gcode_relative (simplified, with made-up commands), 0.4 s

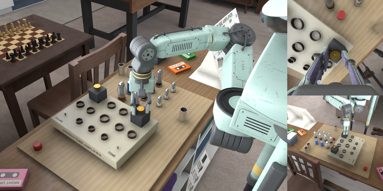R 559 -35 134, 0 0 -100, -85 -53 0, 36. Base. Camera 170 595 785, 40 -67 -62, -84 -54 4

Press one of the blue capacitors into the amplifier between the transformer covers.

G91 G1 X2.3 Y-1.9 Z23.2
